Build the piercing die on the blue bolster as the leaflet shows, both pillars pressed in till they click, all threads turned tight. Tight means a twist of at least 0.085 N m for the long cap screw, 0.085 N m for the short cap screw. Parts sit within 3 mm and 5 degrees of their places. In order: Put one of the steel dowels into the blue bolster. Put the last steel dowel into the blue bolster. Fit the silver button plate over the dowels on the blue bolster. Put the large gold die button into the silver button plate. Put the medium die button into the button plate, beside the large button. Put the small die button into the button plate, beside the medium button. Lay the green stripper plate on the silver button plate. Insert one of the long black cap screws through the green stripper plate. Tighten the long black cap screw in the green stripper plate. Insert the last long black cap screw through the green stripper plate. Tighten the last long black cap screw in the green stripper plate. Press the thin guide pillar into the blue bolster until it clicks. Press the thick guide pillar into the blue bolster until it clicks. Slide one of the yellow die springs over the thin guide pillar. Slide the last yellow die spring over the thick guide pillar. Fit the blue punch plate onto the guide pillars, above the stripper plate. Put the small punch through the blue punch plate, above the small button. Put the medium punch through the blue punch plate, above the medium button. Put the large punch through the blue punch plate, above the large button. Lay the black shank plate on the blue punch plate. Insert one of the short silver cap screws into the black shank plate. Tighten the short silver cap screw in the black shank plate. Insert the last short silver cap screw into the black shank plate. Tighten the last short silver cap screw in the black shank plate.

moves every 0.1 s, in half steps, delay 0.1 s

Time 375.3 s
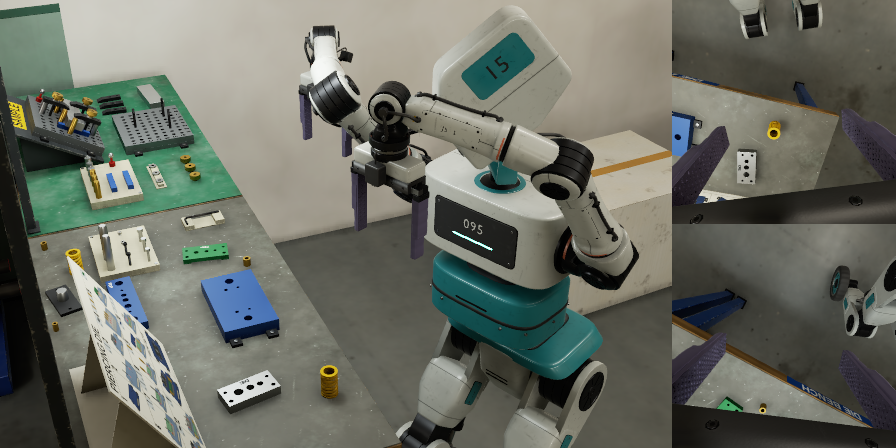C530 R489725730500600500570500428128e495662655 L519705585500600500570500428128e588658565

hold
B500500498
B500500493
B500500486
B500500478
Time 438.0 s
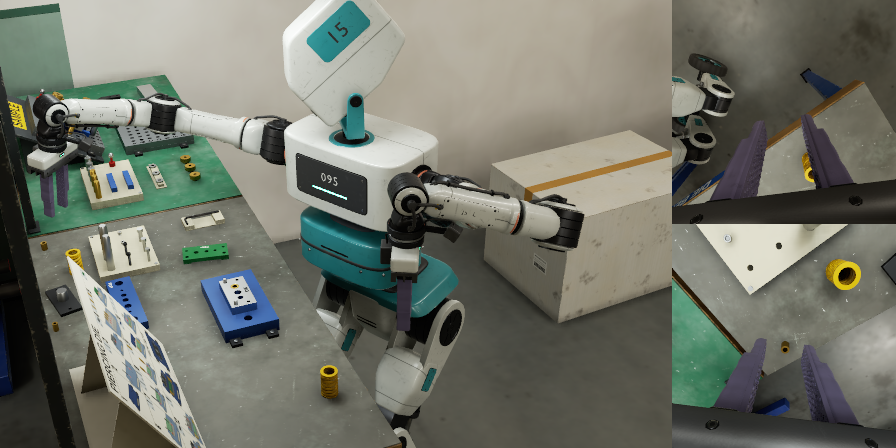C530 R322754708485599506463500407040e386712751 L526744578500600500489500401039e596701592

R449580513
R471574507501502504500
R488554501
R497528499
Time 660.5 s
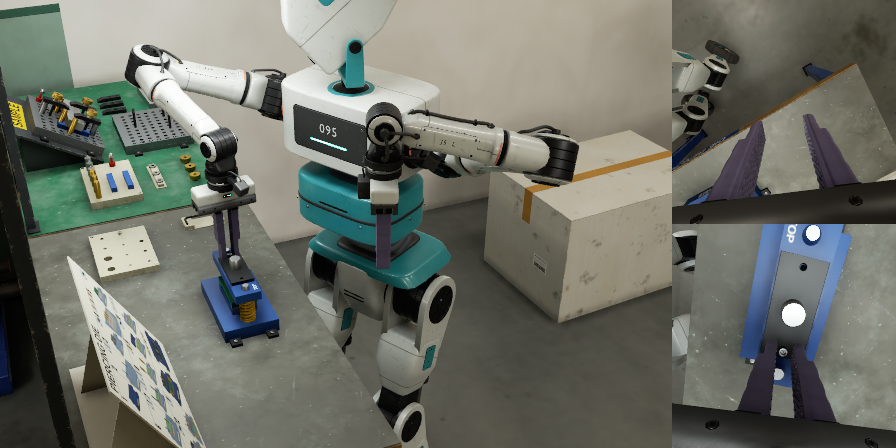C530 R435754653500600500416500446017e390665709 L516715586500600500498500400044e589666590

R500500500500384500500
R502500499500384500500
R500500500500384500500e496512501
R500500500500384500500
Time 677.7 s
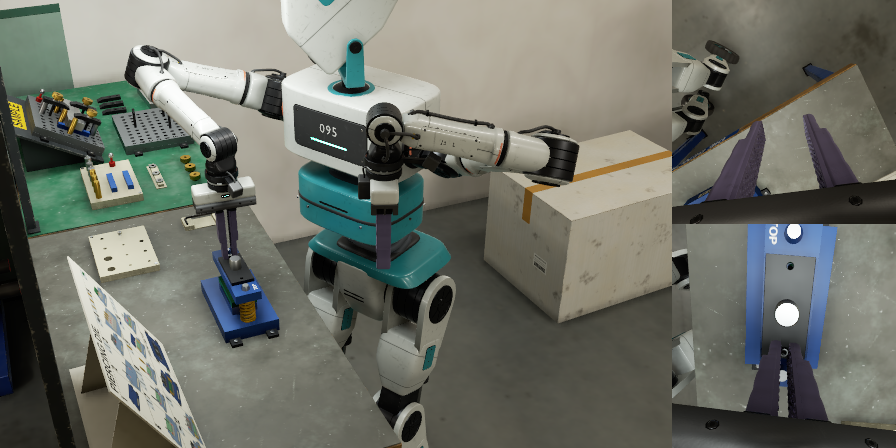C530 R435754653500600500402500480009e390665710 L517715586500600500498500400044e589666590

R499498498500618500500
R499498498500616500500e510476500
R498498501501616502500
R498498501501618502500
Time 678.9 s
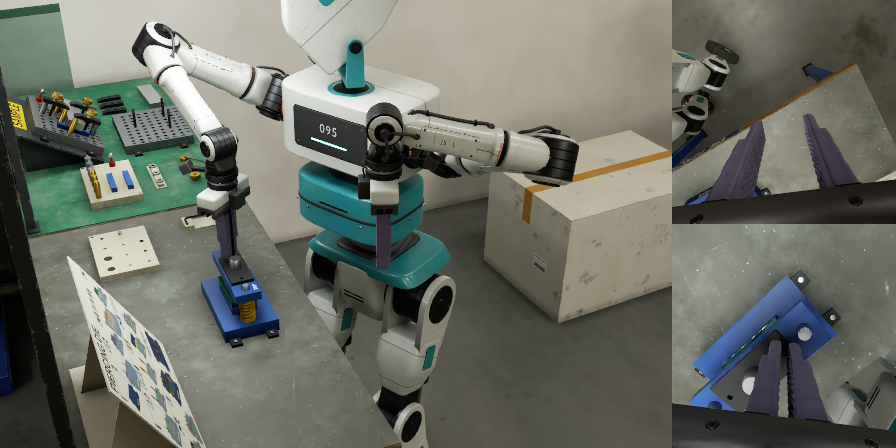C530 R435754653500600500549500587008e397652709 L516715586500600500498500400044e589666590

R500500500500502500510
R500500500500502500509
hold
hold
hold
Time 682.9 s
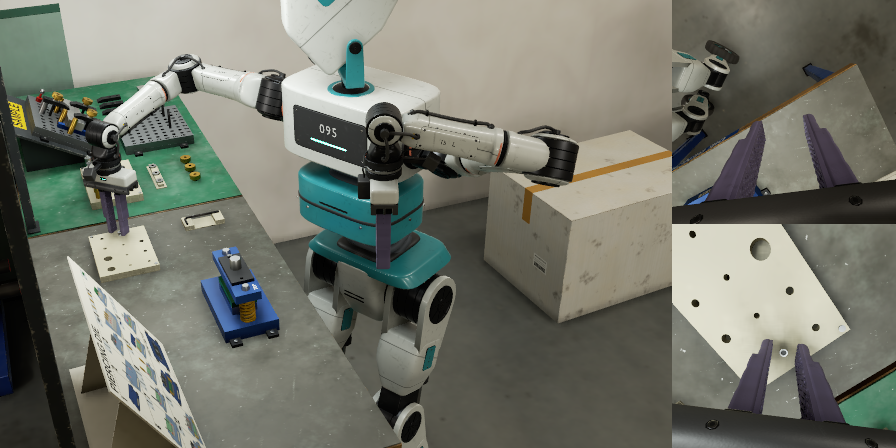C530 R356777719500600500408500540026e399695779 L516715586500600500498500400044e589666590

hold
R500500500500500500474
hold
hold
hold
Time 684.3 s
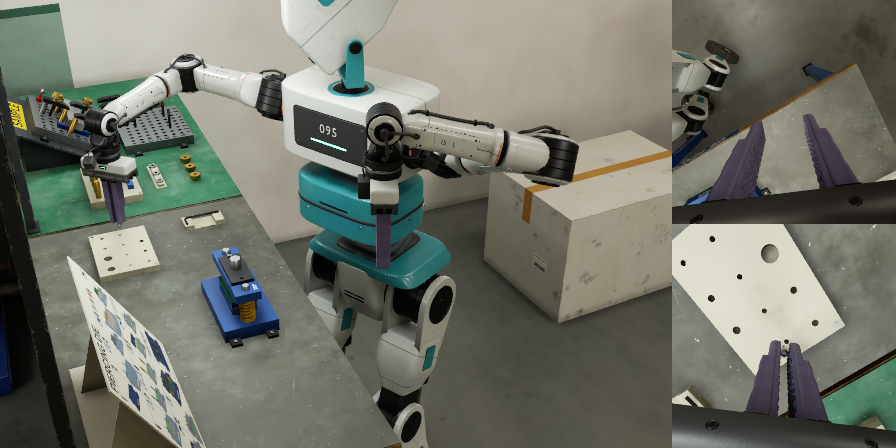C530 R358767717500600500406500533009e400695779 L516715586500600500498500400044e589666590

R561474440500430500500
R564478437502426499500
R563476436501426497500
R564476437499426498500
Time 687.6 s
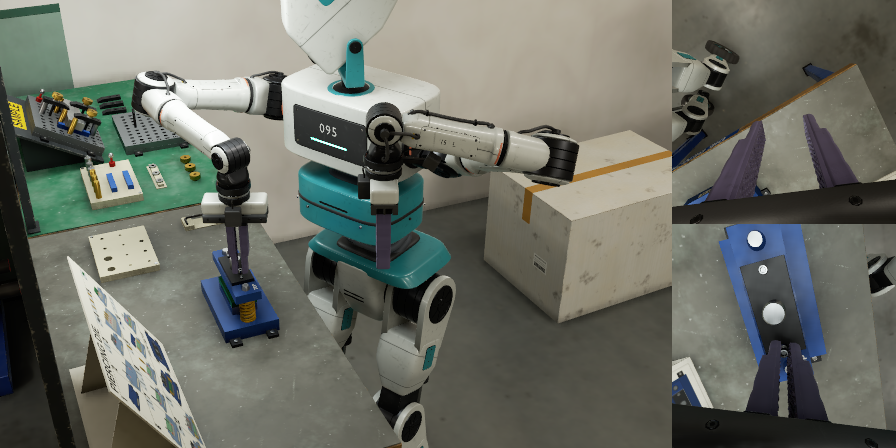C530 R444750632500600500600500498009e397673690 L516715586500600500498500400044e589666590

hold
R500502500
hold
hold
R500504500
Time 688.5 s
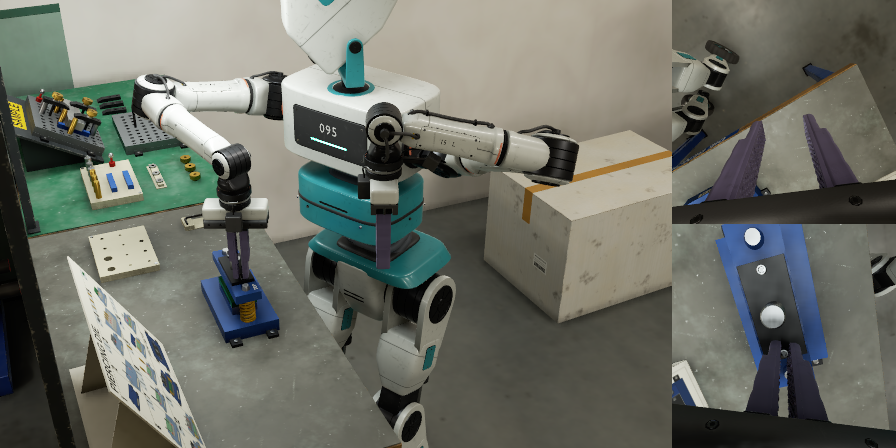C530 R444753633500600500600500498009e396675689 L516715586500600500498500400044e589666590

hold
hold
R500506500499548498500
R500506500500596500500e503488501
R500504500500614500500
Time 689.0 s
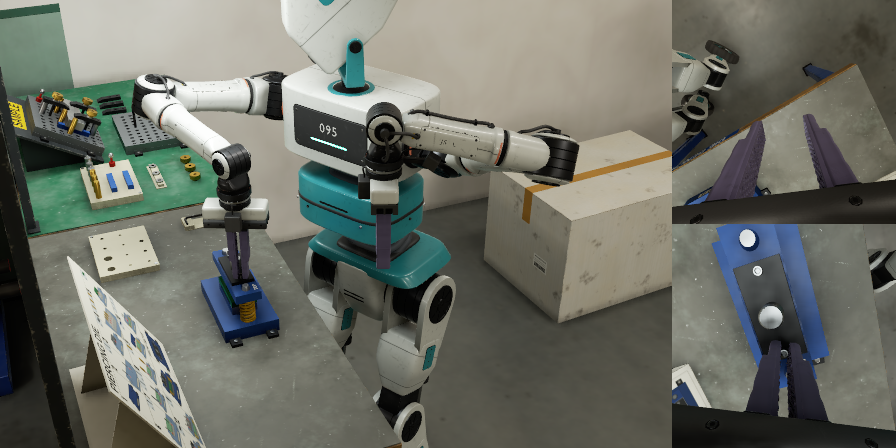C530 R444753633500600500599500484009e396675690 L517715586500600500498500400044e589666590

R500504500500616500500
R500504500500616500500e504484502
R500504500500616500500
R500504500500616500500
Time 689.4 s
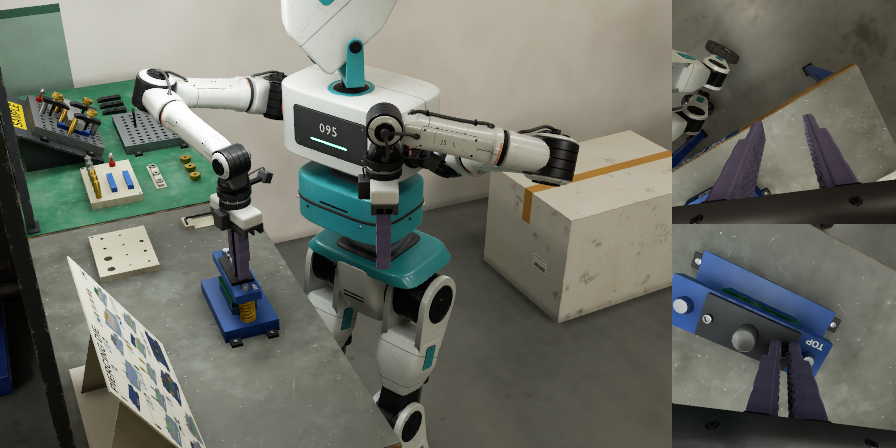C530 R444753632500600500553500415009e397671690 L517715586500600500498500400044e589666590

R500504500500616500500e507482500
R498504501500616500500
R498504501500616500500
R498504501500616500500e508476502
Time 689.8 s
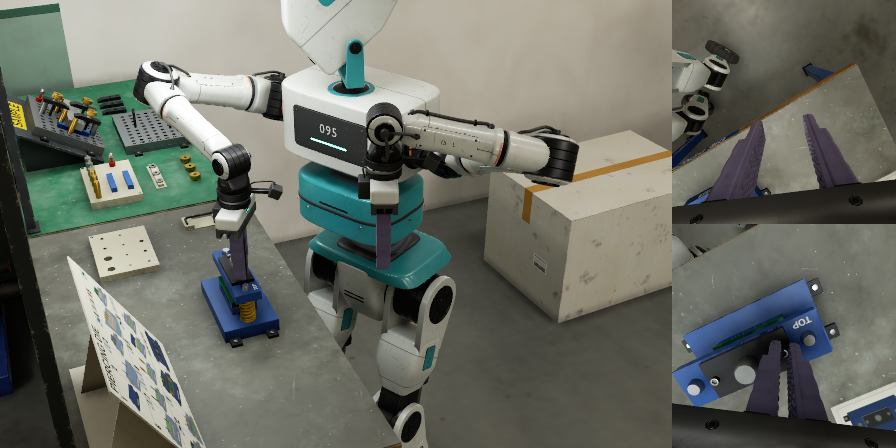C530 R444753632500600500470500405009e399667690 L517715586500600500498500400044e589666590

R498504501500616500500
R498502501500618500500
R499502503501618502500
R499502503501616502500e518470498
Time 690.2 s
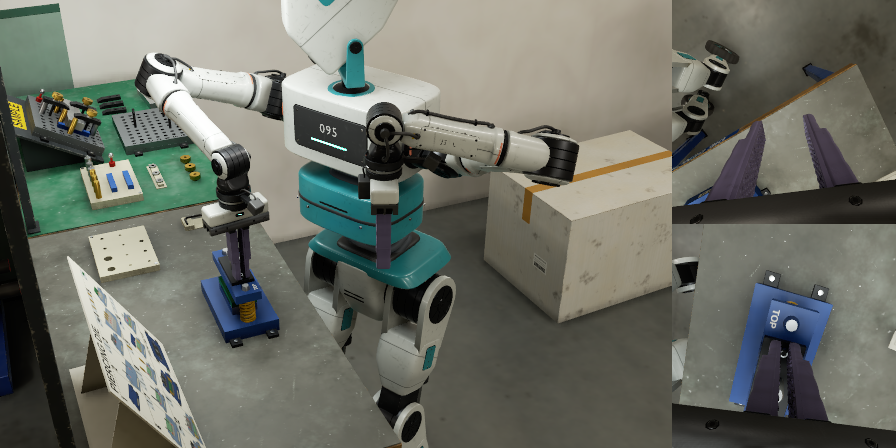C530 R444753632500600500408500462009e401663690 L517715586500600500498500400044e589666590

R499502503500614500500
R499502503500614500500
R501502502502616499500
R501502502503616501500e525468495
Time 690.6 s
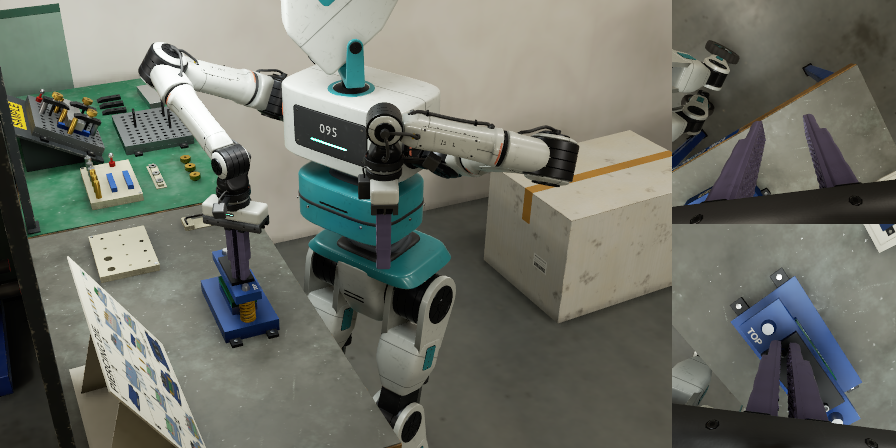C530 R444753632500600499411500546009e404657690 L517715586500600500498500400044e589666590

R501502502501614502500
R501500502501614502500
R501500502500616500500
R501500502500616500500
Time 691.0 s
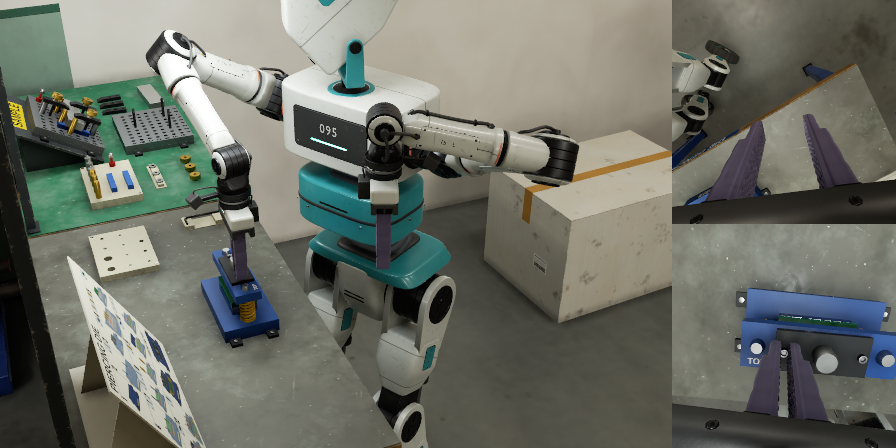C530 R444753632500600500478500598009e409650689 L516715586500600500498500400044e589666590

R501500502500606500500
R500500500500566500500
R500500500500524500500
hold
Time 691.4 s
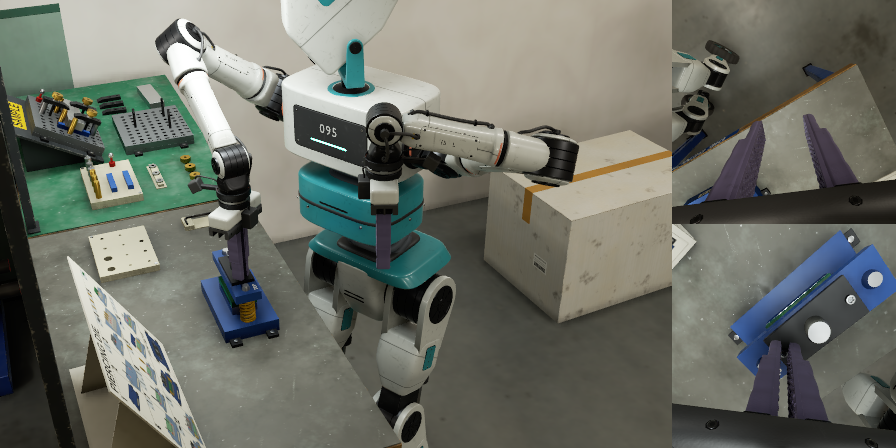C530 R444753632500600500548500588009e415645688 L517715586500600500498500400044e589666590

hold
R500500500500500500510
R500500500500500500509
hold
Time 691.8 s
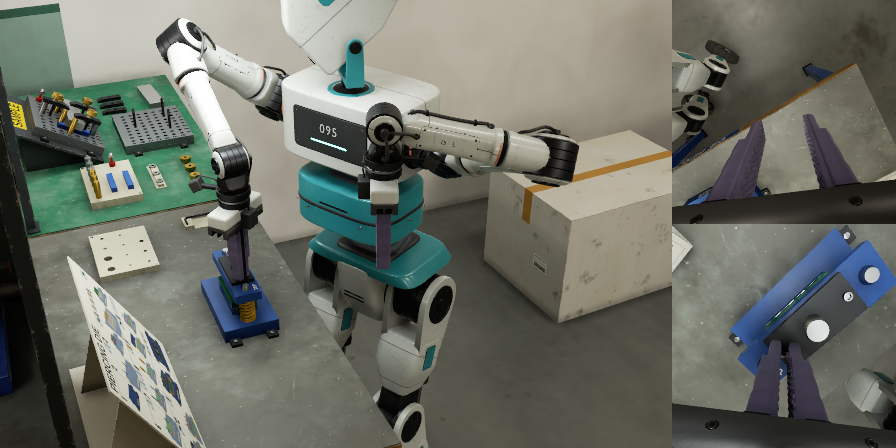C530 R444753632500600500549500587009e415645688 L516715586500600500498500400044e589666590

hold
hold
hold
R500500500500492500500
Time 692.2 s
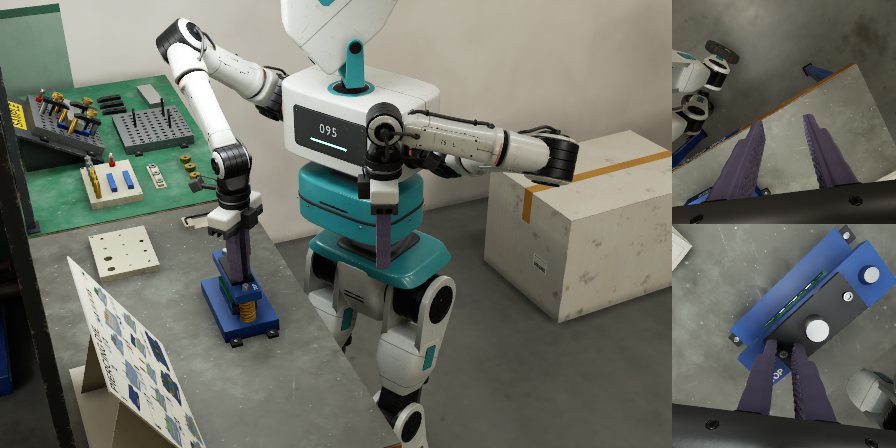C530 R444754632500600500549500587018e415645688 L516715586500600500498500400044e589666590

R500500500500450500500
R500500500500408500500
R500500500500388500500
R500500500500384500500e474528501
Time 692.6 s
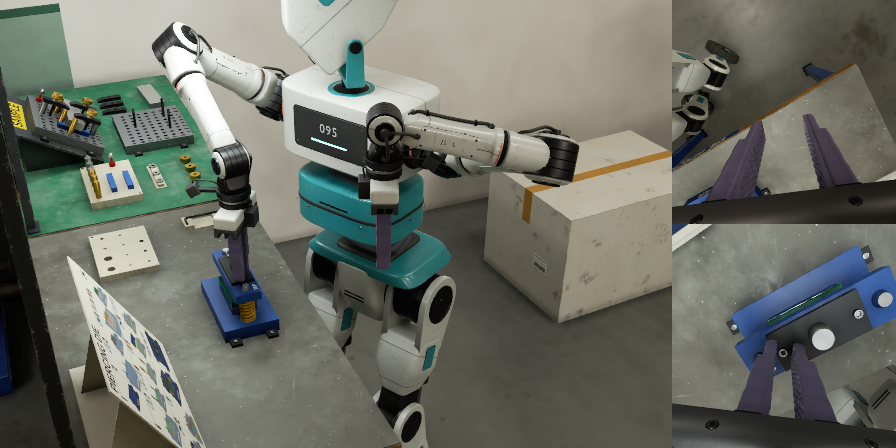C530 R444753632500600500516500599018e412648689 L517715586500600500498500400044e589666590

R500502500500384500500
R500502500500384500500
R500500500500384500500
R500500500500384500500
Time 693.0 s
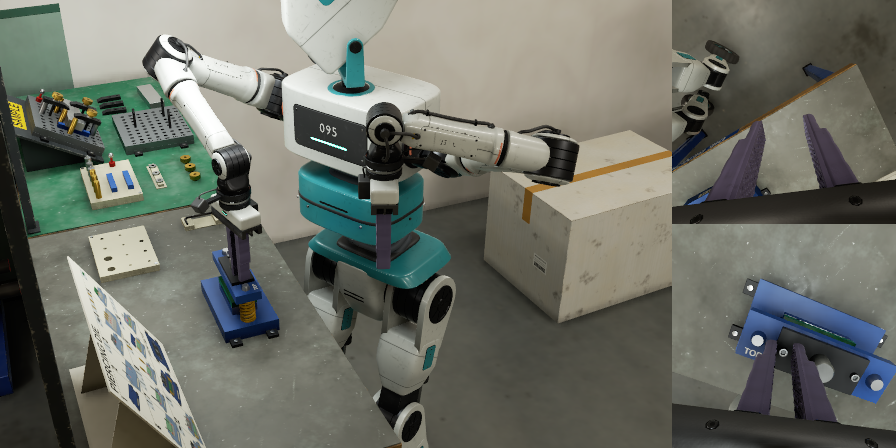C530 R444754632500600500434500575018e406654689 L517715586500600500498500400044e589666590

R500500500500384500500e486524500
R500500500500384500500
R502500499500384500500
R500502500502384499500
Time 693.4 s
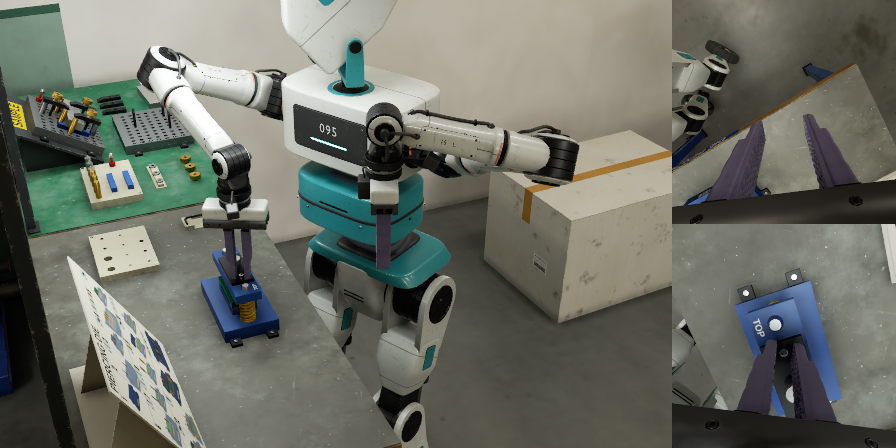C530 R444753632500600500400500497018e402660689 L517715586500600500498500400044e589666590

R500502500502384499500e490522500
R500500500500384500500
R500498500500384500500
R500500500500384500500
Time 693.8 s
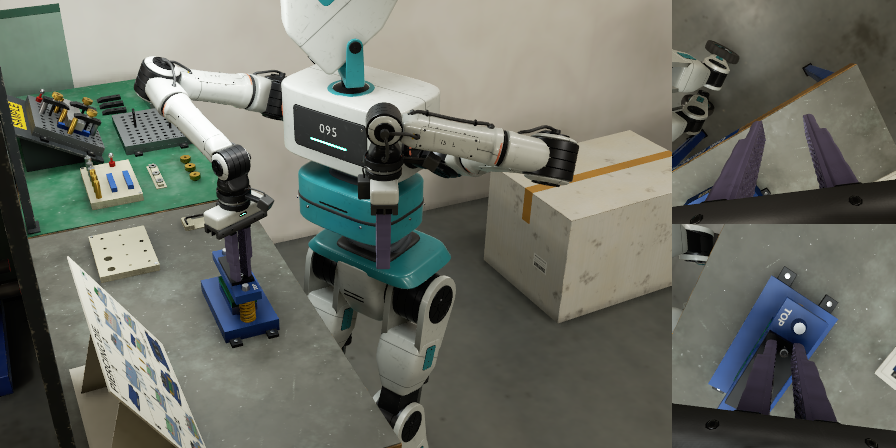C530 R444754632500600500438500421018e400666689 L516715586500600500498500400044e589666590

R500502500500384500500e494516499
R500502500500384500500
R500500500502384499500
R500500500502384499500
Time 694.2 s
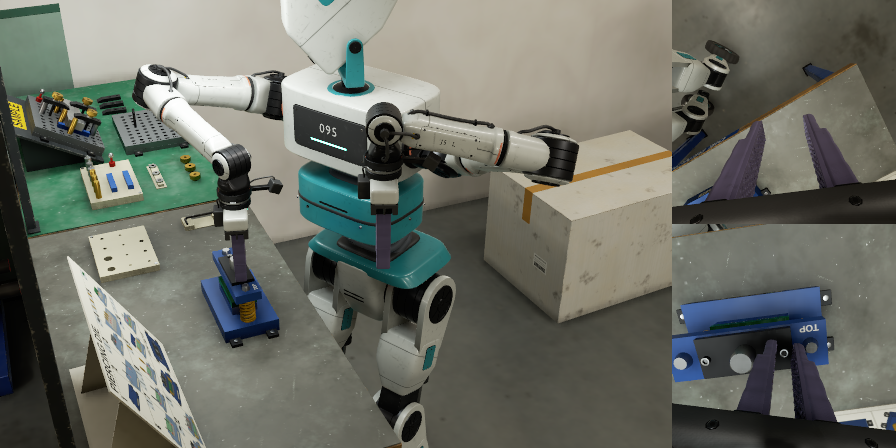C530 R444754632500600500521500402018e398670690 L516715586500600500498500400044e589666590

R500500500500384500500e496512501
R500500500500384500500
R500500500500384500500
R500500500500384500500
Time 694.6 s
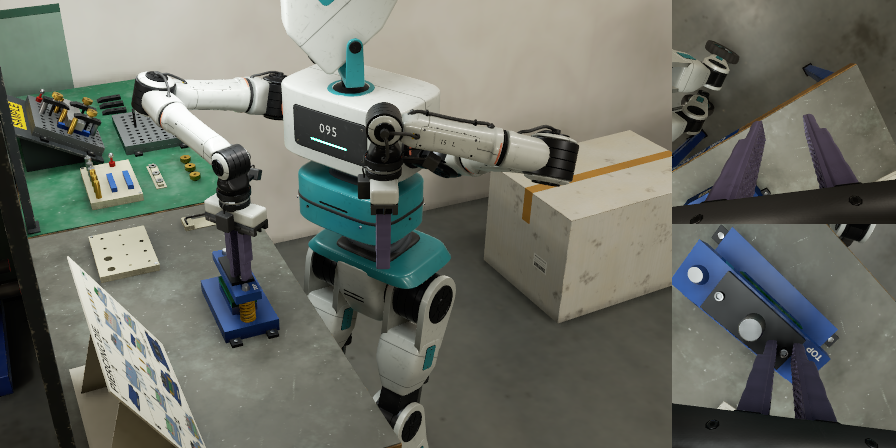C530 R444754632500600500589500453018e397674690 L516715586500600500498500400044e589666590

R500500500500384500500e499510498
R500500500500392500483
R500500500500434500500
R500500500500476500500
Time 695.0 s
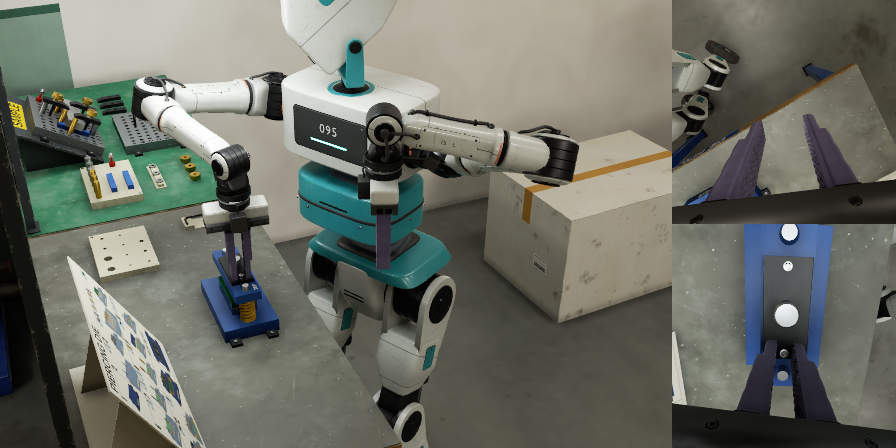C530 R444754632500600500593500536018e396677690 L517715586500600500498500400044e589666590

hold
hold
hold
R500500500500508500500
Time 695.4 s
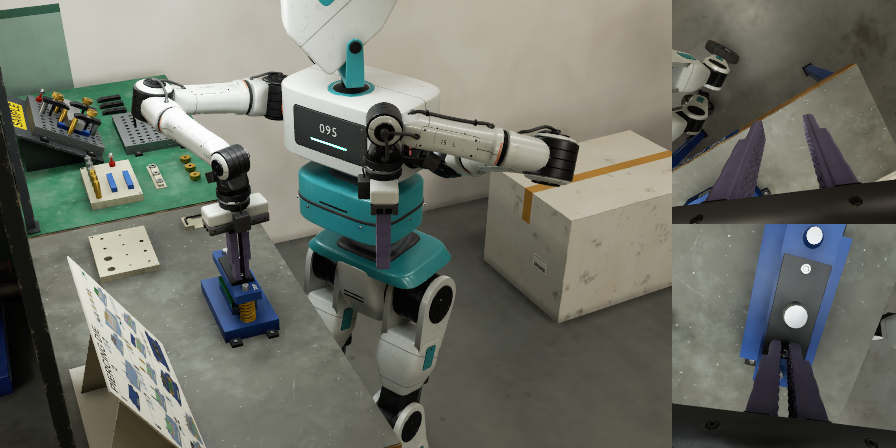C530 R444754632500600500589500546009e396677690 L516715586500600500498500400044e589666590

R500500500500550500500
R500500500500594500500e504486499
R500500500500612500500
R500500500500614500500
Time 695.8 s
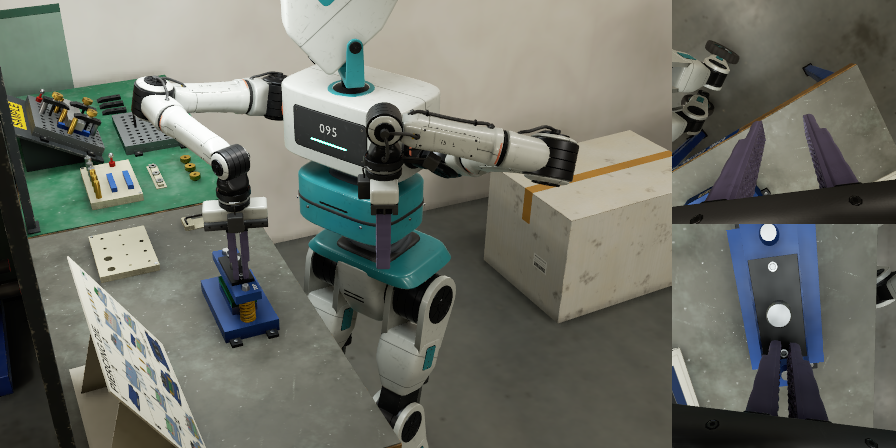C530 R444754632500600500600500500009e396676690 L517715586500600500498500400044e589666590

R500500500500616500500
R500500500500616500500e508482497
R500500500501616502500
R500500500500616500500
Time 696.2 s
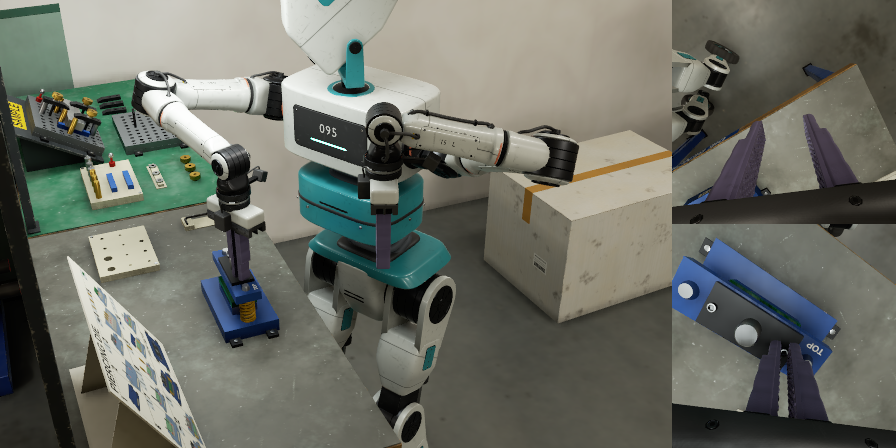C530 R444754632500600500565500424009e397673690 L516715586500600500498500400044e589666590

R500500500500616500500e507480500
R500500500500616500500
R500500500500616500500
R500500500500616500500
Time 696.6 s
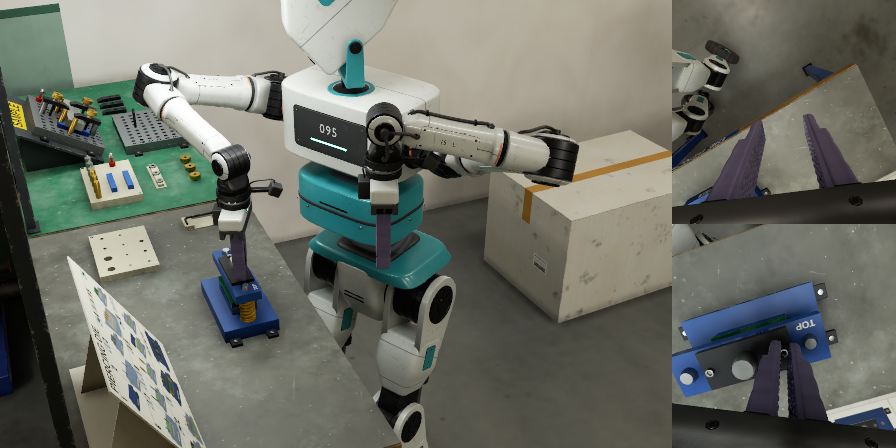C530 R444754632500600500483500402009e398669690 L517715586500600500498500400044e589666590

R500500500500616500500e511478498
R500500500500616500500
R500500500500616500500
R500500500500616500500e513476498
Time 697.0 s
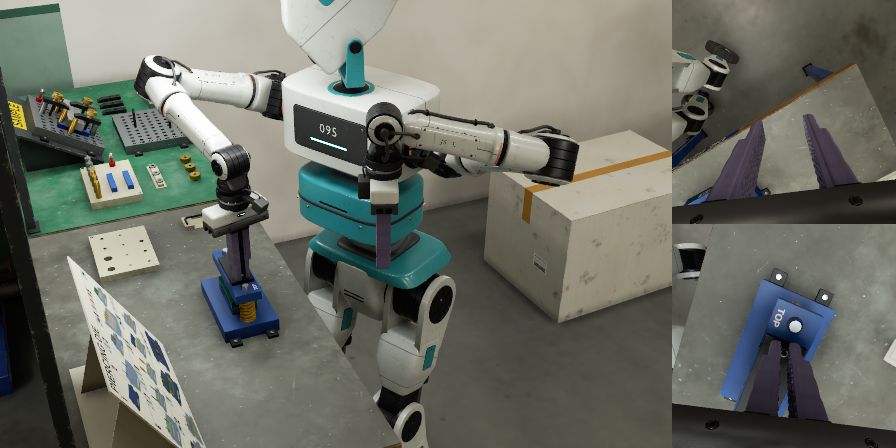C530 R444754632500600500413500450009e400665690 L517715586500600500498500400044e589666590

R500500500501616502500
R500500500501616502500
R500500500500616500500e517472500
R501500502500616500500
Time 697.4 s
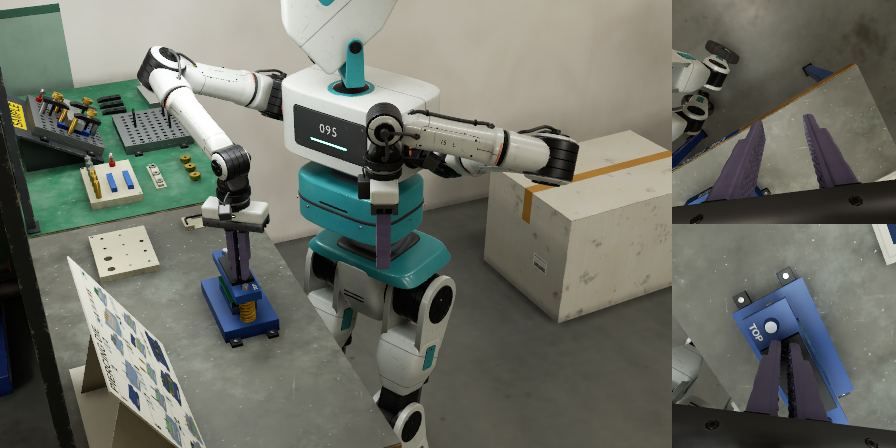C530 R444754632500600500406500535009e403660689 L516715586500600500498500400044e589666590

R501500502501616502500
R501500502501616502500
R500500500500616500500
R500500500500616500500e531464496
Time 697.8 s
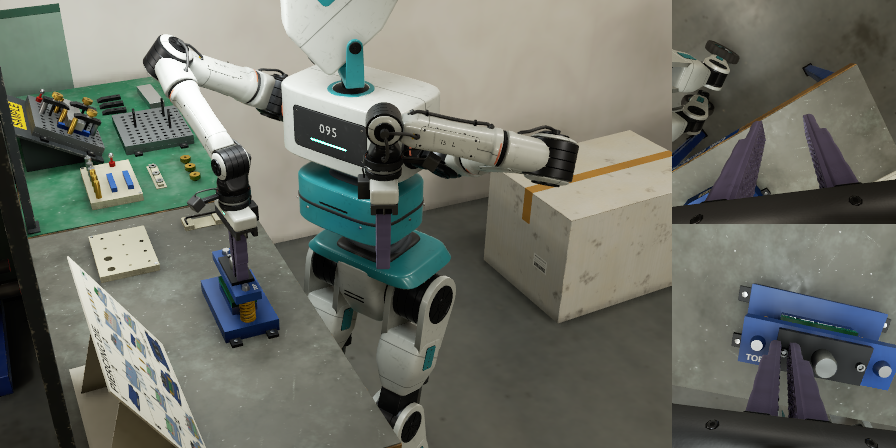C530 R444754632500600500467500594009e407653689 L516715586500600500498500400044e589666590

R500500500501616502500
R500500500501608502500
R500500500500568500500
R500500500500524500500
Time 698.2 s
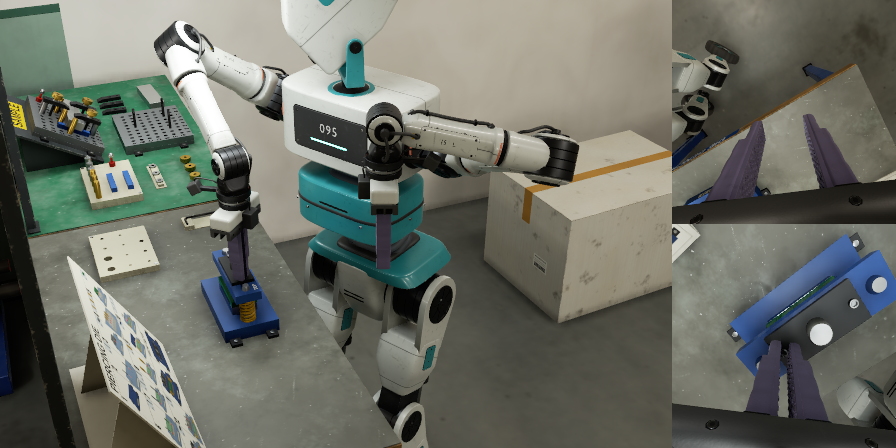C530 R444754632500600500545500589009e414646688 L517715586500600500498500400044e589666590

hold
hold
R500500500500500500510
R500500500500500500508
hold
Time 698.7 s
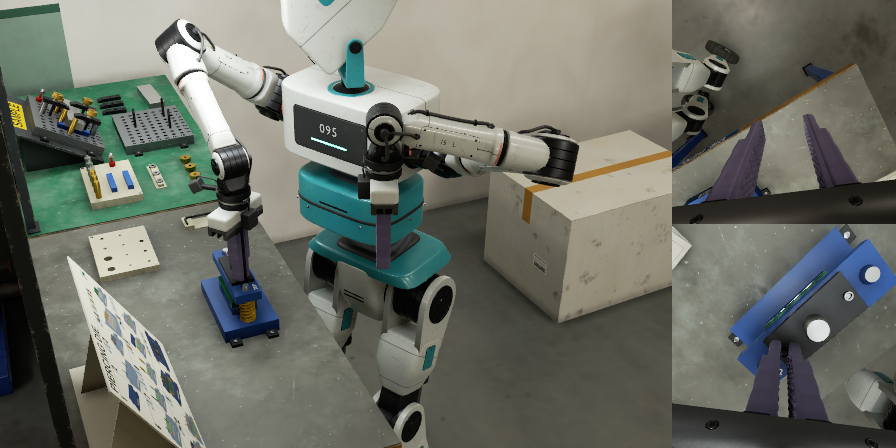C530 R444754632500600500549500587009e415645688 L516715586500600500498500400044e589666590

hold
hold
hold
R500500500500474500500
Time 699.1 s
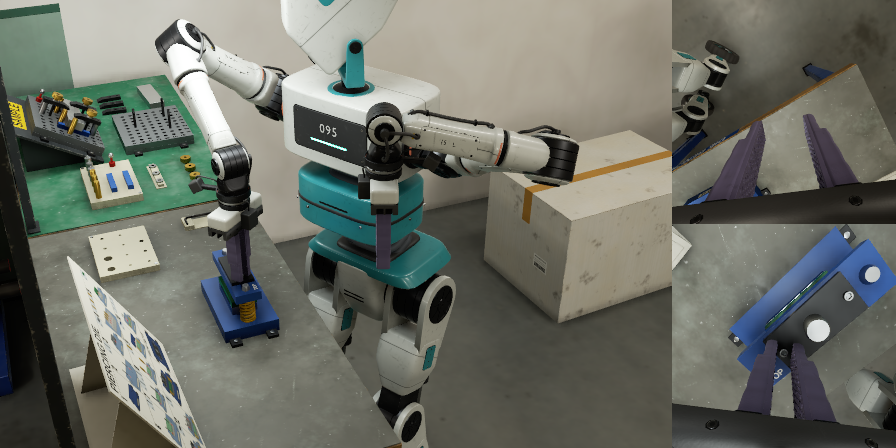C530 R444754632500600500549500587017e415645688 L516715586500600500498500400044e589666590

R500500500500426500500
R500500500500394500500
R500500500500386500500
R500500500500386500500
